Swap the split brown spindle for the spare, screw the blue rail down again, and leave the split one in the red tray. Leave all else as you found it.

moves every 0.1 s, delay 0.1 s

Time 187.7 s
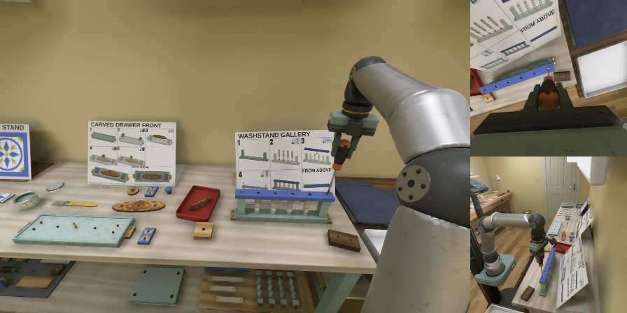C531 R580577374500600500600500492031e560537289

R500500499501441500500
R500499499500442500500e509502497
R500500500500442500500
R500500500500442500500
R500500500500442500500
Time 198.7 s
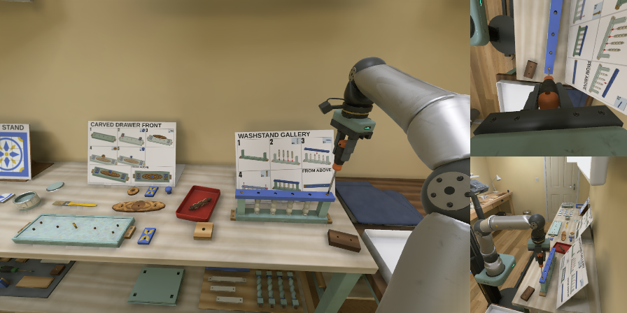C531 R580577374500600500474500597031e567539287

R500505500500491500500
R500504500499535500500
R500503500499555500500
R500503500499559500500
R500503500499560500500e494499501
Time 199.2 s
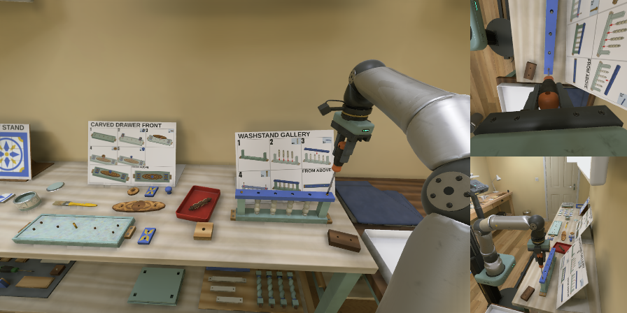C531 R580579374500600501502499600031e566538286

R500503500499560500500
R500503500499560501500
R500503500499560500500
R500503500499560500500
R500503499499560500500
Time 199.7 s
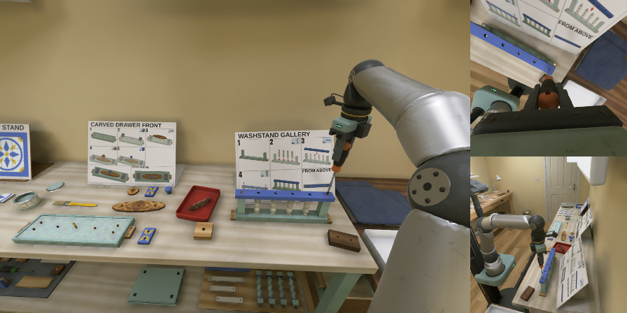C531 R580579374500600501591500541031e562537287

R500503500499559500500
R500503500499560500500
R500503500499560501500
R500503500500560500500
R500503500499560500500e497500501
